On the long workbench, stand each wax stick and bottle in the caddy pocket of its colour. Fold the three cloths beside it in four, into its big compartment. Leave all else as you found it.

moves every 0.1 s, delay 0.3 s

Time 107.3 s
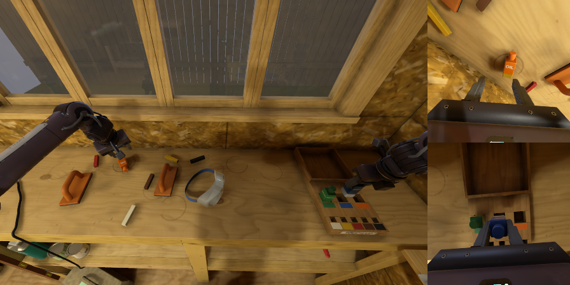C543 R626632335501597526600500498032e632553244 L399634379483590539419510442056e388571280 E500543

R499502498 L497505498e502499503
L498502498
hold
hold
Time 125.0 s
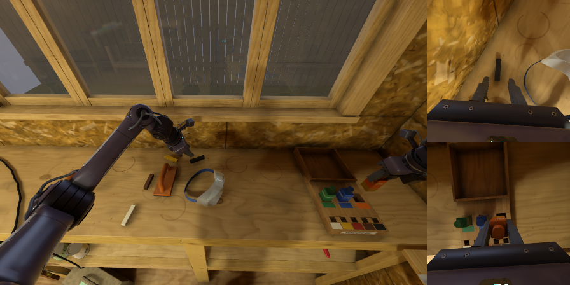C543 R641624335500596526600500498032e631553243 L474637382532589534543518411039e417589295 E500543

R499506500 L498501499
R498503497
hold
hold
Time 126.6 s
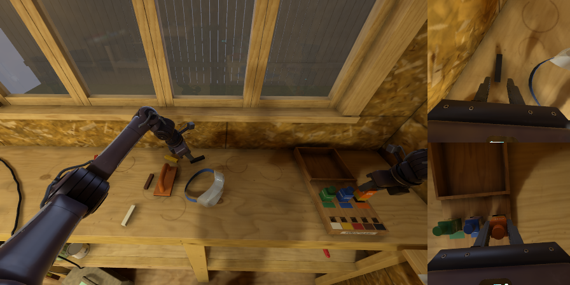C543 R642638335500597526600500498032e631554244 L473648386533592521543506410034e425585300 E500543

R498507498 L501511499
R498506498 L500510498
R498506498 L500508498
R499505499 L501506497
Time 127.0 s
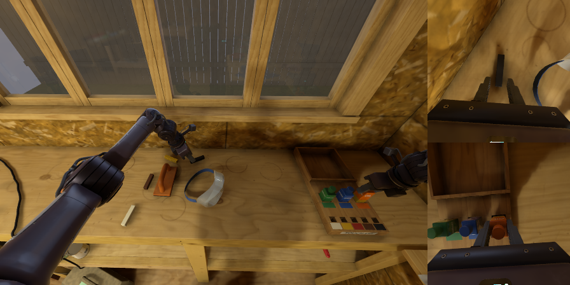C543 R642642335500597525600500498032e630554245 L474654388533593517544500410034e434579304 E500543

R499503499 L501505497
R499501499 L500503497
R499500499
L499499496
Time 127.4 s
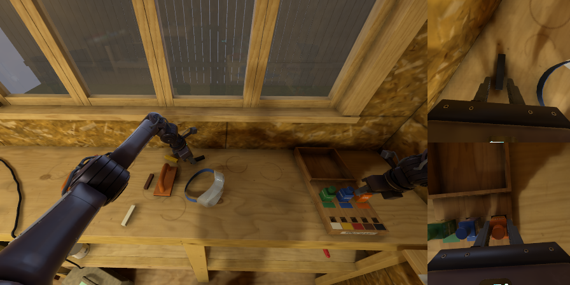C543 R642645335500597525600500498032e631555246 L475658388533593517544500410034e437579304 E500543

hold
hold
hold
R499499498
R499499498500501500516 L499499496500500500497
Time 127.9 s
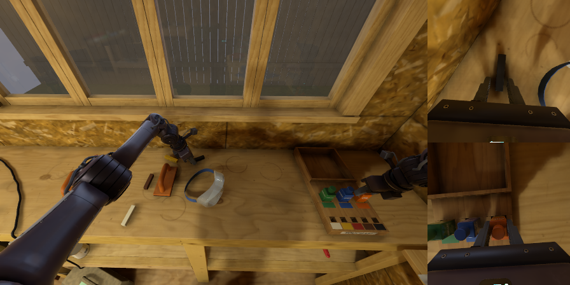C543 R642645335500597525600500498032e631555246 L475659388533593517544500410034e439579305 E500543

hold
hold
L499498497500500500497
hold
L499497496500500500497
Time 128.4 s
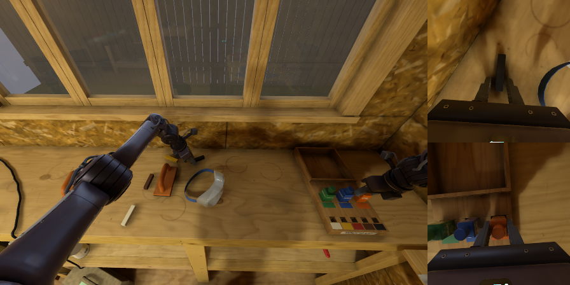C543 R642646335500597525600500497040e630555246 L475659388533593516544500410031e439579305 E500543

hold
L498499495501500500497
hold
L498499496500500499497
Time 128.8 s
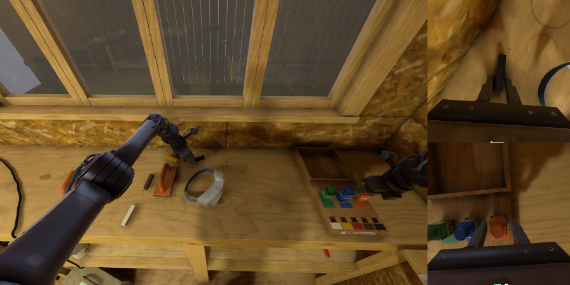C543 R642646335500597525600500497048e630555246 L475659389533593516544500410026e440577305 E500543

hold
L500498496500500500497
R499499499
L499498496500500500497
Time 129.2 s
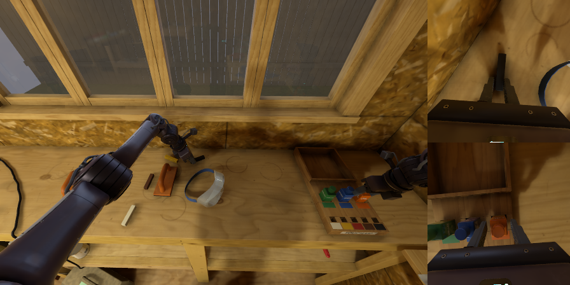C543 R642645335500597525600500497048e631555246 L475659388534593516544500410020e439578305 E500543

hold
L498498496500500500497
L499498496
hold
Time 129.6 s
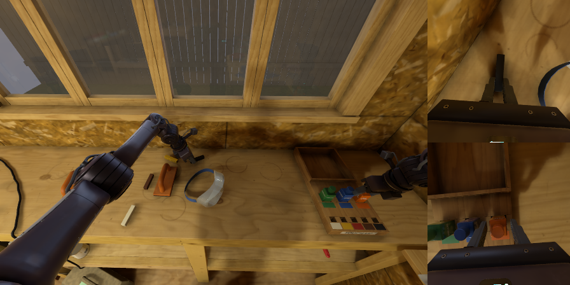C543 R642646335500597525600500497048e630555246 L475659388533593516544500410016e440578305 E500543

hold
hold
hold
hold
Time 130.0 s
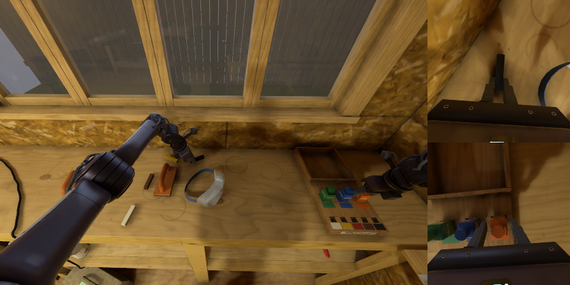C543 R642646335500597525600500497048e630555246 L475659389533593516544500410015e440577305 E500543

R499497499 L499496495501500500500
R499494499 L499492495
R498490498 L498485494501500499500
R498486498 L499478493502500499500
R498481499 L499471491504500499500
R497478498500499500500 L500464488506500499500
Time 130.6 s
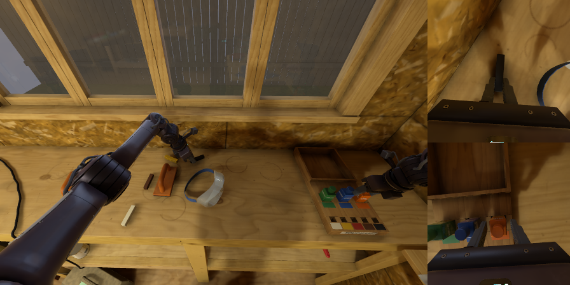C543 R642644335500597525600500497048e631554246 L475657388533593517544501410015e435580304 E500543

R494474499501499501500 L501460485508500498500
R490472499501499502500 L504460483509501497500
R480472500501499505500 L511465481509502495500
R470474502501498507500 L520470480509504493500e481505488
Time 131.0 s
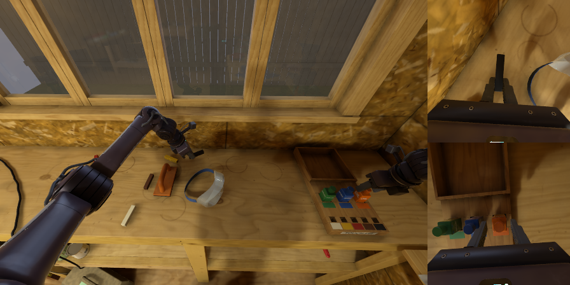C543 R642637335500597525600501498048e631554244 L475646385534591522544505411015e425584300 E500543

R460478503502497510500 L530478479507506491500e487506490
R453480504502496512500 L537484478505507489500
R449482503502496512500 L542489477505507487500
R446482504503496513497 L546490476505508487500
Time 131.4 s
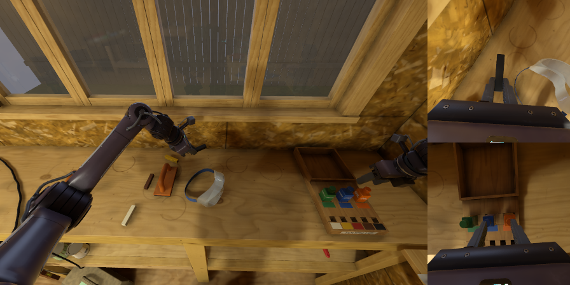C543 R634626336493596527600507500048e631553243 L481630378541585534542515411015e414589293 E500543

R445483503503496514500 L546491475504509487500
R446482503503496514500 L545491476504509487500
R446482504503495514500 L546491476505508486500
R446481504503495514497 L546491475505508486500
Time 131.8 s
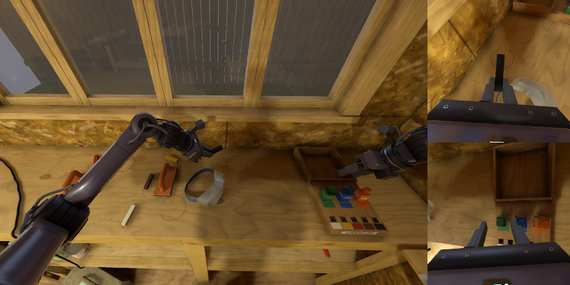C543 R612617338474592530596526506048e631553242 L500625368559573534535515408015e414596288 E500543

R448482503503496513500 L545491475504508487500
R453484502503497512497 L544491476504508487500
R459486502503497510500 L544490476505508487500
R465487501502497509497 L542491476505508488500
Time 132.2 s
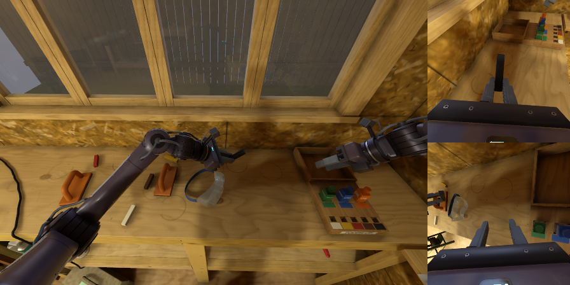C543 R588610340453583531588545514042e631553244 L521621357576557530526515405015e419604284 E500543

R472489501502498507500 L536492479504507490500
R478492501502498505500 L528493483502505491500
R485495500501499504500 L518496488501503494500
R490496499 L509497493501502496500
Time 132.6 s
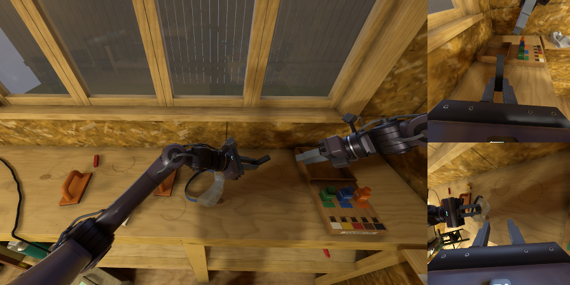C543 R570603341439573531579558520036e631553245 L541617347589540523517518403015e427610281 E500543

R495497499500500501500 L503498496501501498500
R498499499500499500497
hold
hold
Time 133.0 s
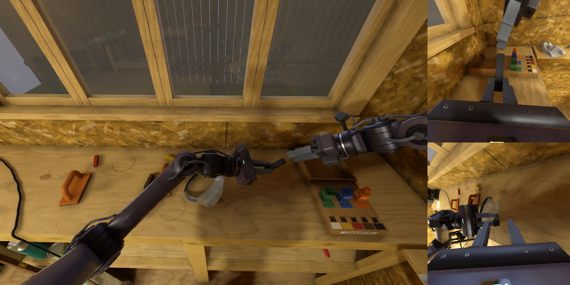C543 R563601342435569531575562522036e630553247 L550615342594530518513519403015e432612279 E500543

R499499498501500500497
R499499498501500500497 L499499498
hold
hold
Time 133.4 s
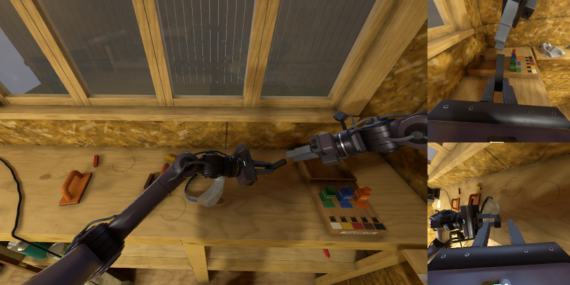C543 R563601342434569531575562522036e631553247 L551615342594530518513519403015e432612279 E500543

hold
R497500499
R495502499
R493505499
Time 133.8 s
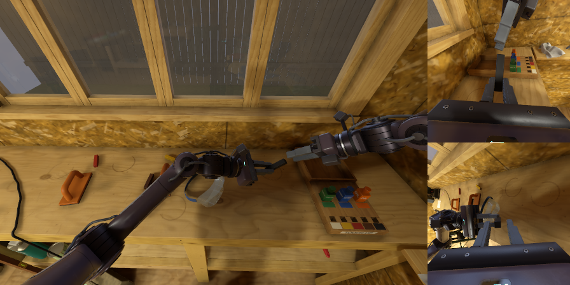C543 R563601342434568531575562523033e631553247 L551615342594530518513519403015e432612279 E500543

R490508499500501500500e499498505
R488510499e499499506
R486511500500500500500e498501509
R487511499e498502509
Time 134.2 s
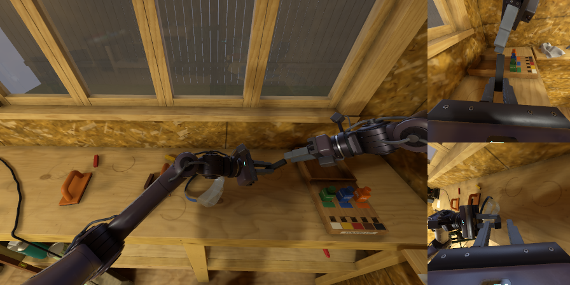C543 R561603342434568531575562522033e630553247 L551616342594530518513519403015e432612279 E500543

R489509499500500500500e498500507
R492506499
R495503499
hold
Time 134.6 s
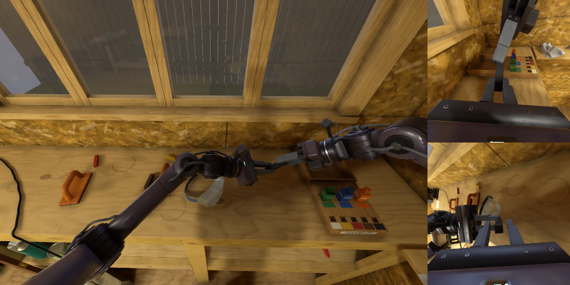C543 R556608342434569531575562522033e630553250 L551616342594530518513519403015e432612279 E500543

hold
R499499499500500500497
hold
hold
hold
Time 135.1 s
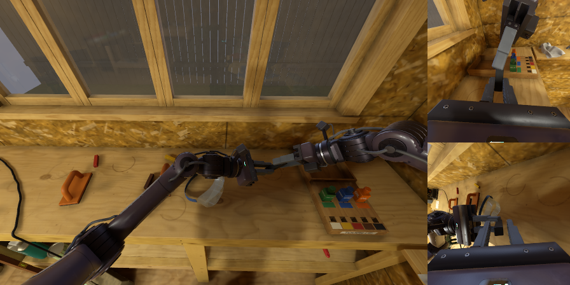C543 R554610343434568531575562522033e630553251 L551616342594530518513519403015e432612279 E500543

R499499498500500500497
hold
R499499498500500500497
hold
R498499499500500500497
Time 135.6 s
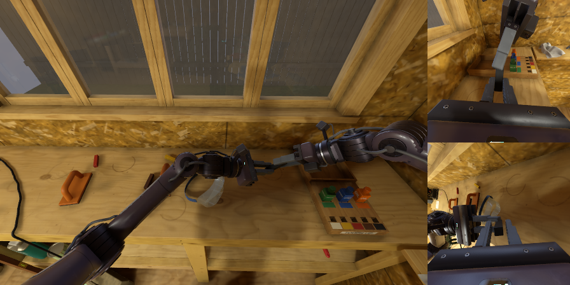C543 R554610343434568531575562522028e630553251 L551616342594530518513519403015e432612279 E500543

hold
R499499499500500500497
hold
R499499499500500500497
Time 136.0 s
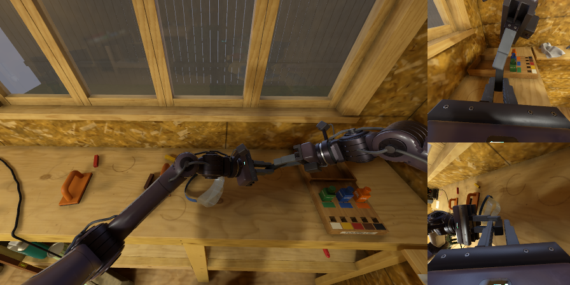C543 R554610343434568531575563522022e630553251 L551616342594530518513519403015e432612279 E500543

hold
R499499498500500500497
hold
hold
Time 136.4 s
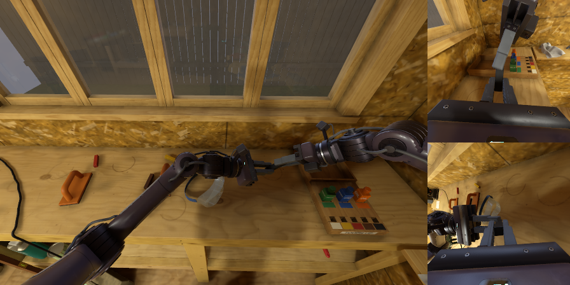C543 R554610343434568531575563522016e630553251 L551616342594530518513519403015e432612279 E500543

hold
R498499499 L498499499500500500522
hold
L499499499
hold
hold
R499499498
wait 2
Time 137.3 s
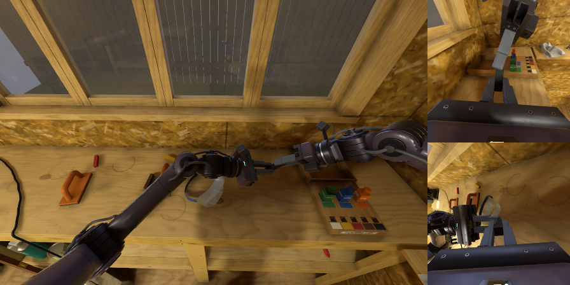C543 R554610343434568531575563521016e630553251 L551616342594530518513519403015e432612279 E500543

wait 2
L497499499
R500497499 L495499498
R502495498501500499500 L490498498
R505494497 L485498498500499500500
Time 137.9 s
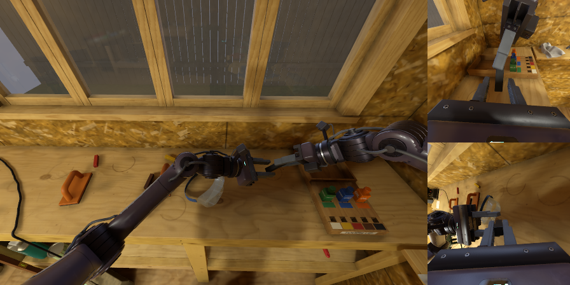C543 R554610343434568531575563522016e630553251 L551616342594530518513519403037e432612279 E500543

R508492497 L477497498499496501500
R511490497499501499500 L469498499497494502500
R514489496499501498500 L463499501495491503500
R518490494500501497500 L458500504494488504500
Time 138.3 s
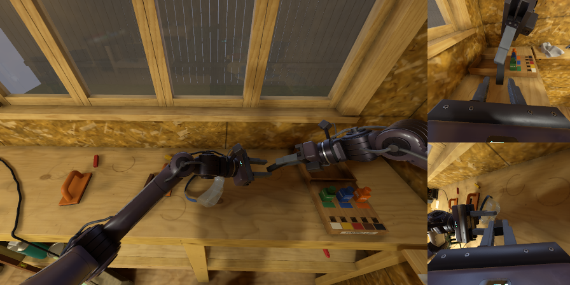C543 R556609342434569531575562522016e630553249 L547615342593530519513519403037e429613278 E500543

R525493492499501496500 L456501505494486504500
R532497489499501493500 L454502505494485505500
R539501486498502491500 L453502506493485505500
R545505484498504489500 L453502506492484505500
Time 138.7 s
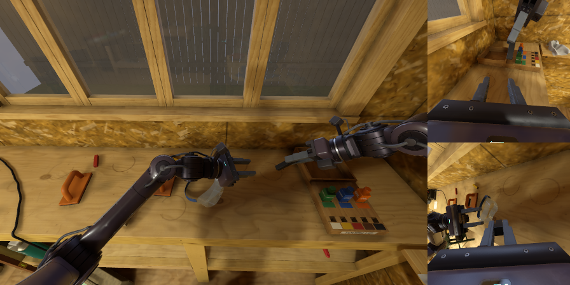C543 R563604341437571532577560520016e631553246 L531615343589536529526513404037e419613272 E500543

R549507483498504488500 L453502505492484505500
R550508481497504487500 L452502505493484505500
R550509481497504487500 L452503505493485505500
R550509481497504487500 L452503505493485505500
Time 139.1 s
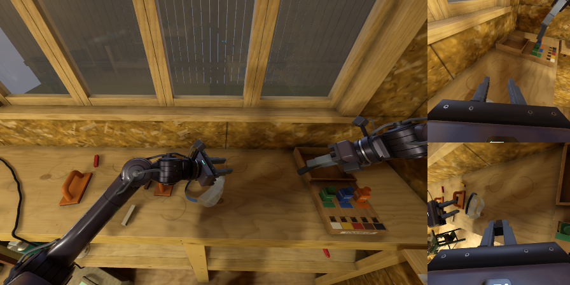C543 R581605336447579532585550516016e632553239 L511616346576547545548506412037e408612265 E500543

R551508481497504487500 L452503504492484506497
R551508481497504487500 L453504504492484506500
R551508482498504487500e499503493 L454505504492485505500
R550509482498503487500e500503491 L454507503491485505500
